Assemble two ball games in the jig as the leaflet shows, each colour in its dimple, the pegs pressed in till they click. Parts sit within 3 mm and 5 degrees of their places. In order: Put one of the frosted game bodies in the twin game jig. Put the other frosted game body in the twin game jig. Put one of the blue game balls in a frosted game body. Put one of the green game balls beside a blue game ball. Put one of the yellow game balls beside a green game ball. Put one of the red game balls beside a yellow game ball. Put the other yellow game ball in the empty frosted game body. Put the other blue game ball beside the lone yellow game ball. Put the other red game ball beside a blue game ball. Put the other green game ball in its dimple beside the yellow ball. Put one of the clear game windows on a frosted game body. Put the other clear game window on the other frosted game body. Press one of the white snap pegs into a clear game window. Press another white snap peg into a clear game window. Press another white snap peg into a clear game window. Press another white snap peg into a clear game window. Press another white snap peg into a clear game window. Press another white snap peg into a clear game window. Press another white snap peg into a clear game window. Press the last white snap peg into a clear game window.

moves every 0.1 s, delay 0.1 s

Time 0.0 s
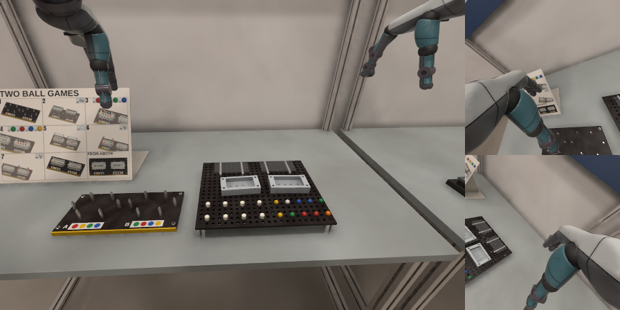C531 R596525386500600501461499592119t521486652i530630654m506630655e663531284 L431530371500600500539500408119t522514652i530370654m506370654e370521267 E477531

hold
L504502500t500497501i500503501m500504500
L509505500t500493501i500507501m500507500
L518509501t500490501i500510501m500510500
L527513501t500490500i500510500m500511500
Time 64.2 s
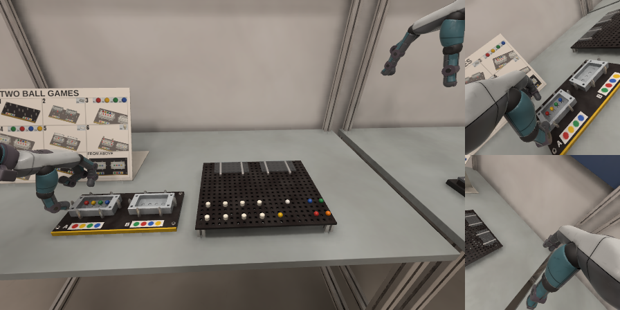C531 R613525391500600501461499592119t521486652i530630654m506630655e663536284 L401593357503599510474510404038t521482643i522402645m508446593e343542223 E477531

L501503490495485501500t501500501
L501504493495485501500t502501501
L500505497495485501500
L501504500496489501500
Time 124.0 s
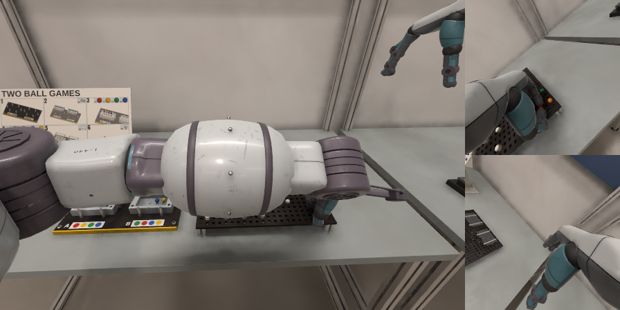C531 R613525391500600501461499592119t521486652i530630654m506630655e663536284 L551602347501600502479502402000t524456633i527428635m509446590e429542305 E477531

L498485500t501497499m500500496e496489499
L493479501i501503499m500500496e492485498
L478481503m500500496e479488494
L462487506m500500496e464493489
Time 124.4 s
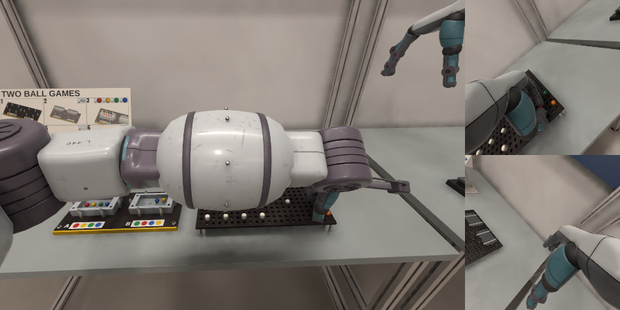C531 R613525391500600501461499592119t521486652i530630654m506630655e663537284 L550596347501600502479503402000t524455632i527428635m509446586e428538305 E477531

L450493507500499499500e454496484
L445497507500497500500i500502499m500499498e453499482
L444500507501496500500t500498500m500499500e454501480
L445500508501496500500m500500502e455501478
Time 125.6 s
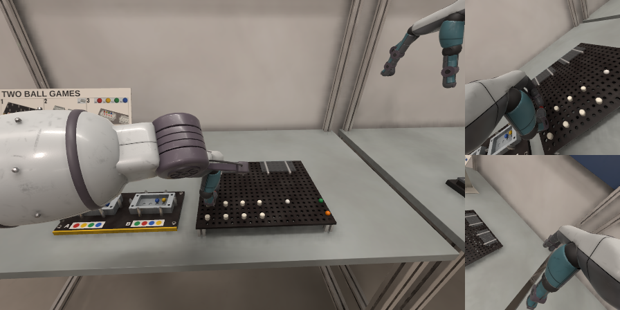C531 R613525391500600501461499592119t521486652i530630654m506630655e663537284 L485593357501600508492508401000t524455633i527428636m509446584e376538276 E477531

L444500508502496500500e469501466
L444500508501496500500e472502467
L444501507501496500500e474502467
L447502507502496500500e479503470
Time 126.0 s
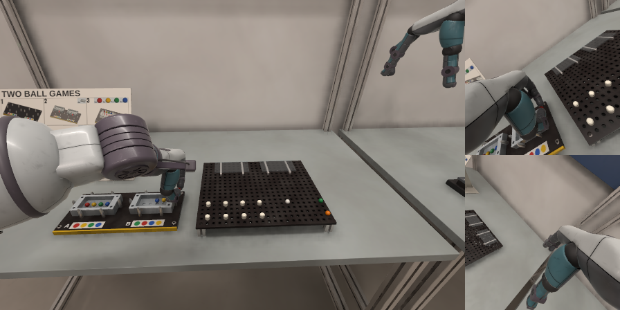C531 R613525391500600501461499592119t521486652i530630654m506630655e663537284 L461593360500599510498510401000t524455633i527428636m509446584e364538263 E477531

L459509505502496500500i500503499e484506476
L474515503502496501500t501497499
L488518502i501503498m500499499
L496516501i501503498m500499498
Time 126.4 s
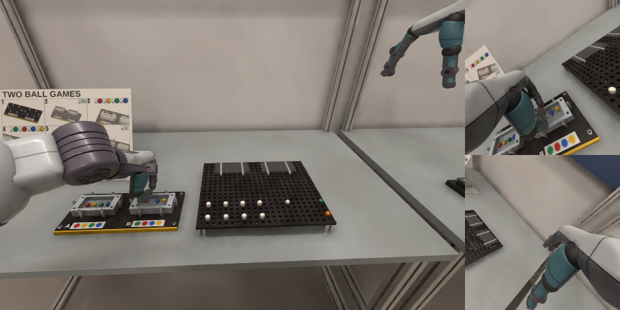C531 R613526392500600501461499592119t521486652i530630654m506630655e663537285 L444596363500599513503513401000t524455633i527429636m509446584e357541253 E477531

L500511501
L500506500t501496499
hold
hold
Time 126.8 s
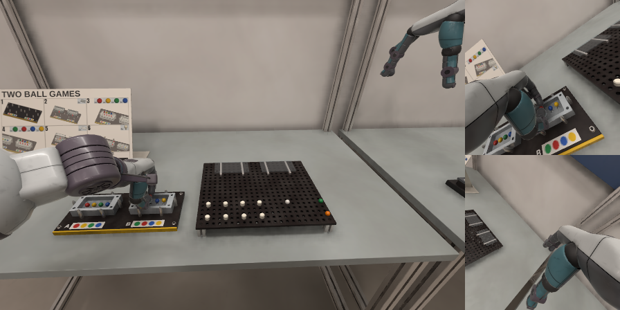C531 R613526392500600501461499592119t521486652i530630654m506630655e663537284 L443601363499599513504513401000t524455633i527429635m509445582e357544252 E477531

hold
L500500500500500499500t500498499m500500499
L500499500t500499500i500501500
L500499500t500501500i500499500m500500501
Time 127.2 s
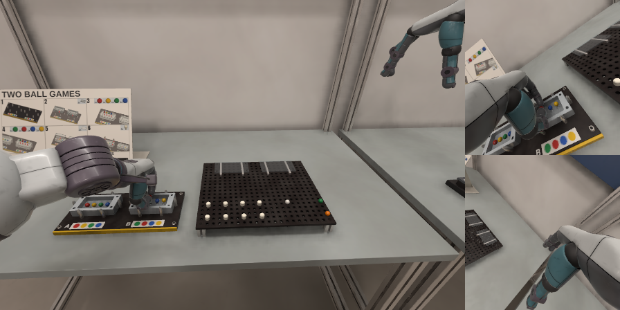C531 R613526392500600501461499592119t521486652i530630654m506630655e663537284 L442601363500599513504513401000t524455634i527429635m509445582e357544252 E477531

Lm500500501
Lt500501500i500499500
Lt500501500i500499500
Lt500503500i499497500
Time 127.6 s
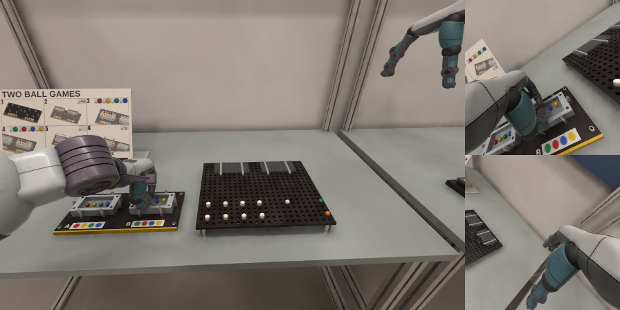C531 R613526392500600501461499592119t521486652i530630654m506630655e663537284 L443601363500599513504513401000t524456634i527427636m509445583e356544252 E477531

Lt500503500
L500497500m500501503
L500491500i500499500m500501506
L502483500m500500507e501489502
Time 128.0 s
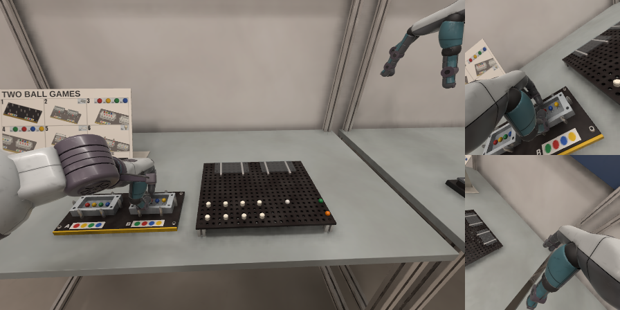C531 R613526392500600501461499592119t521486652i530630654m506630655e663537284 L443600363500599513504513401004t524459634i526424636m509445584e357544252 E477531

L507477500m499500506e503485505
L520478499e508486513
L538484499m500500502e517491525
L552493499499501501500m500500502e524495534
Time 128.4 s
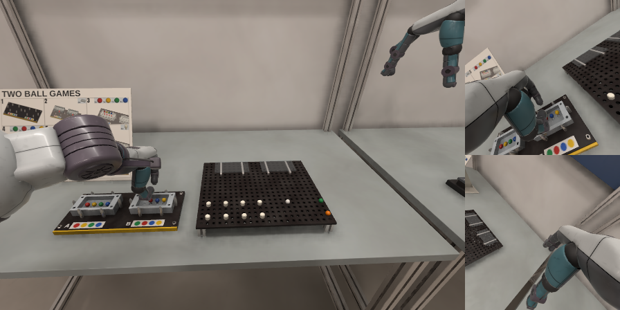C531 R613525391500600501461499592119t521486652i530630654m506630655e663536284 L448591363500599514504514401004t524460634i527424636m508446591e358539254 E477531

L558497499499502501500e528496537
L559500499498503500500e532497538
L558500498498504500500e533498536
L558499498499504500500e535498535
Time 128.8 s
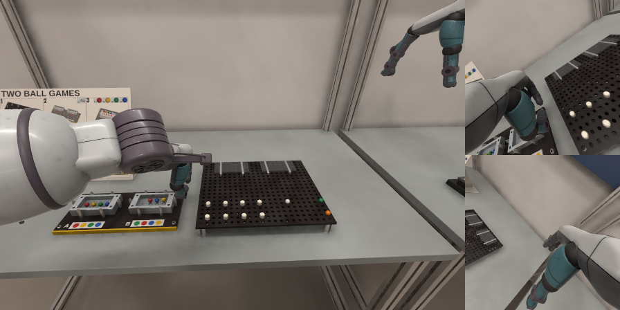C531 R613525391500600501461499592119t521486652i530630654m506630655e663536284 L472590362500599511501511401004t524460634i527424636m508446593e369537269 E477531

L558500498499504500500e537498534
L558500499498504500500e539498533
L558500499498504500500e540498531
L558500499498504500500e541499529
